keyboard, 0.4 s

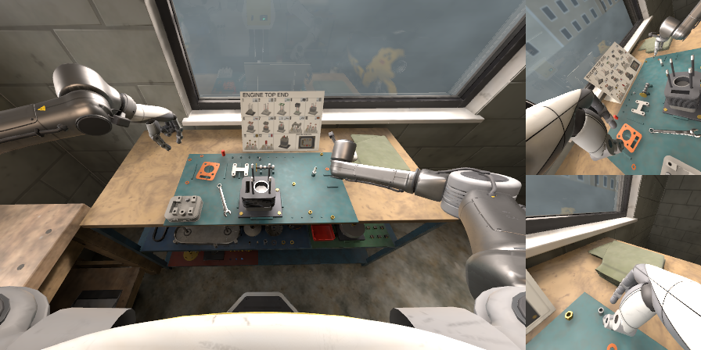R 366 618 618, -16 88 44, 96 3 28, 12, tips 15 30 134, 16 70 135, 7 47 81, -11 44 71. L -290 369 441, 0 100 0, -57 0 -82, 11, tips 15 -31 134, 17 -70 135, 7 -47 80, -11 -44 71. Base. Head 0 50. Camera 666, 0 77 64, 100 0 0

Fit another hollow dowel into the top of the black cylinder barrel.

R> a4 f22 w17 L> x1
